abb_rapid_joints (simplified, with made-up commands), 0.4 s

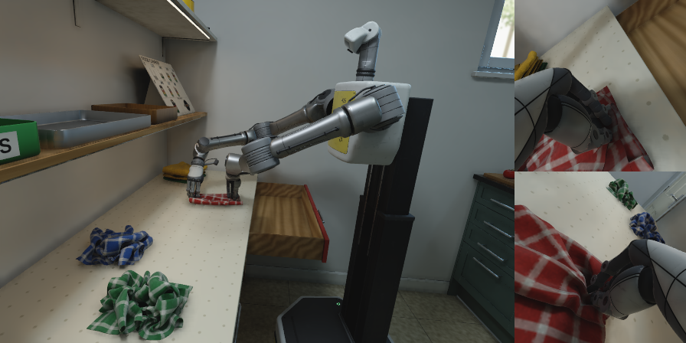R joints 46 43 -48 66 103 -62 -76, 691 -250 821, 8 10 -99, 7 99 10, 0, tips 19 51 132, 29 60 136, 6 59 135, -12 53 132. L joints 66 5 -91 80 59 -34 10, 504 -258 821, 0 -3 -100, -7 100 -3, 4, tips 17 -40 135, 25 -60 135, 6 -60 135, -11 -61 132. Torso joints 801. Base. Camera 514 1059 1313, -8 -96 -26, -100 7 7
T_ROB_R: MoveAbsJ [46.2,42.5,-47.6,66.2,102.9,-61.6,-75.7], v10, fine, tool0;
T_ROB_R: g_MoveTo 0.0;
T_ROB_R: Set_thumb [18.9,51.4,131.9];
T_ROB_R: Set_index [28.8,60.4,135.9];
T_ROB_R: Set_middle [5.6,59.3,135.5];
T_ROB_R: Set_ring [-11.5,52.7,131.6];
T_ROB_L: MoveAbsJ [66.0,5.4,-90.7,80.1,58.5,-34.5,10.4], v10, fine, tool0;
T_ROB_L: g_MoveTo 4.1;
T_ROB_L: Set_thumb [16.8,-39.9,134.5];
T_ROB_L: Set_index [24.9,-60.1,135.3];
T_ROB_L: Set_middle [6.4,-60.2,134.7];
T_ROB_L: Set_ring [-11.4,-61.1,131.6];
Set_torso [800.8];
Set_base [0.0,0.0,0.0];

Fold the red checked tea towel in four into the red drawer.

T_ROB_R: MoveAbsJ [46.1,42.6,-47.1,65.0,103.3,-62.3,-77.0], v30, fine, tool0;
T_ROB_R: Set_thumb [21.9,80.9,115.0];
T_ROB_R: Set_index [20.4,37.6,124.9];
T_ROB_R: Set_middle [5.5,47.3,129.3];
T_ROB_R: Set_ring [-11.5,53.2,131.6];
T_ROB_L: MoveAbsJ [66.6,2.0,-90.6,76.0,60.0,-34.1,9.3], v60, fine, tool0;
T_ROB_L: g_MoveTo 2.3;
T_ROB_L: Set_thumb [16.7,-41.4,134.0];
T_ROB_L: Set_index [24.4,-60.2,136.0];
T_ROB_L: Set_middle [6.5,-60.7,135.3];
Set_base [0.2,0.0,0.0];
